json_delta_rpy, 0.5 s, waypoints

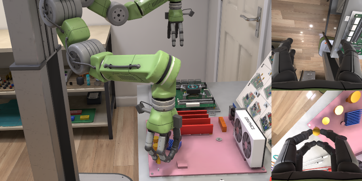R 373 -441 59, 0 -1 -100, 57 82 0, 17, tips 18 -17 147, 18 16 147, -18 6 143, -18 -8 144. L 435 355 169, 0 0 -100, 13 -99 0, 126, tips 18 74 147, 18 -74 147, -18 -74 147, -18 74 147. Base. Camera 368 -1186 588, -8 91 -41, 100 7 -4

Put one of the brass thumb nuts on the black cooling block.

{"right": {"position": {"x": 28.4, "y": 91.8, "z": 34.7}, "rotation": {"roll": -0.6, "pitch": 0.4, "yaw": 34.8}, "grip": 0.02, "thumb": {"thumb_x": 0.0, "thumb_y": 7.9, "thumb_z": -3.1}, "index": {"index_x": 0.0, "index_y": -12.0, "index_z": -4.1}, "middle": {"middle_x": 0.0, "middle_y": -1.2, "middle_z": -0.6}, "ring": {"ring_x": 0.0, "ring_y": 1.4, "ring_z": -0.8}}, "left": {"position": {"x": -0.1, "y": 0.6, "z": -0.2}}, "base": {"forward": 0.0, "left": 0.1, "turn_left": 0.0}}
